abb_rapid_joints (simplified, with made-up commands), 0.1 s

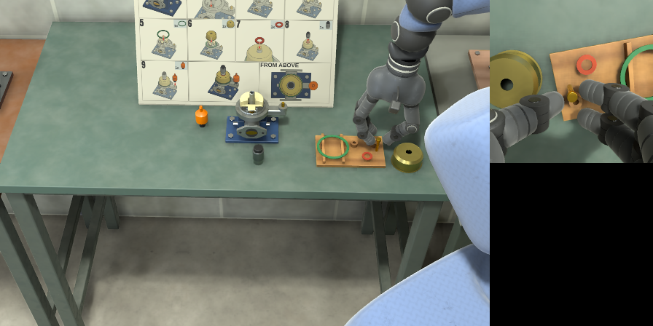R joints 122 40 -118 125 -65 17 115, 630 -157 52, 0 10 -100, 53 84 8, 13, tips 0 -19 176, 15 17 178, -15 17 178. Torso joints 560. Base. Camera -232 378 1070, 64 -18 -75, -28 -96 -1
MoveAbsJ [122.2,39.9,-118.3,124.5,-65.2,16.5,114.9], v10, fine, tool0;
g_MoveTo 13.2;
Set_thumb [0.0,-18.7,176.1];
Set_index [15.2,16.7,178.0];
Set_middle [-15.2,17.3,177.5];
Set_torso [559.7];
Set_base [0.0,0.0,0.0];

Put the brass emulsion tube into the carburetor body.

MoveAbsJ [122.1,39.9,-118.4,124.5,-65.2,16.5,114.8], v10, fine, tool0;
g_MoveTo 9.0;
Set_thumb [0.0,-15.7,176.1];
Set_index [15.2,12.7,177.9];
Set_middle [-15.2,14.3,177.5];
